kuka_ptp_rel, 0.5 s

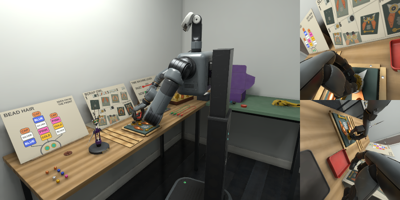R joints 65 85 -88 121 103 -22 -70, 520 -205 918, 44 1 -90, -8 100 -2, 29, tips 17 15 108, 27 77 109, 6 44 74, -13 40 67. L joints 20 29 -63 114 -7 -102 99, 453 69 856, 1 0 -100, -85 -53 -1, 18, tips 17 -30 123, 25 -64 125, 6 -63 125, -13 -41 64. Torso joints 711. Base. Camera -272 1170 1378, 47 -84 -28, -88 -48 -4

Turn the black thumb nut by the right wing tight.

R: PTP_REL {A1 -0.25, A2 -0.05, A3 0.12, A4 -0.25, A5 0.51, A6 0.04, A7 -0.65}
R: GRIP(28.5)
L: PTP_REL {A1 8.82, A2 26.68, A3 -5.86, A4 8.97, A5 23.06, A6 48.23, A7 -45.47}
L: GRIP(2.3)
L: SET_index({index_x -0.5, index_y 0.9, index_z -0.4})
L: SET_middle({middle_x 0.0, middle_y 1.0, middle_z -0.1})
L: SET_ring({ring_x -0.1, ring_y 0.0, ring_z -2.6})
SET_torso({t1 1.1})
